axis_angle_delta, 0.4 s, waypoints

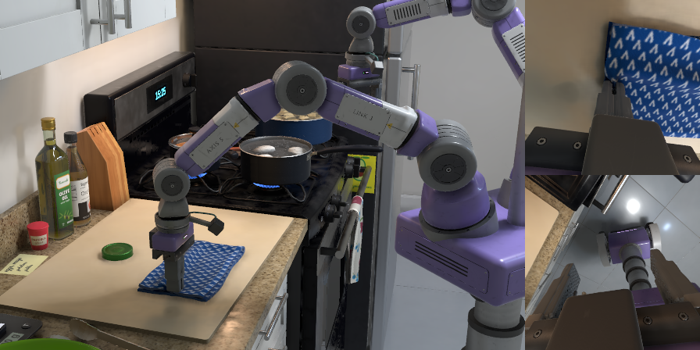R 421 84 273, 0 0 -100, 0 -100 0, 94. L 259 660 31, 0 0 -100, 65 -76 0, 3. Camera -984 1217 731, 81 -49 -33, -52 -85 0

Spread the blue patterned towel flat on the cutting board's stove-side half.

right position: 0.0 0.0 0.0
left position: 0.9 -1.1 2.4; rotation: -0.69 0.68 0.24 0.1; gripper: 0.5
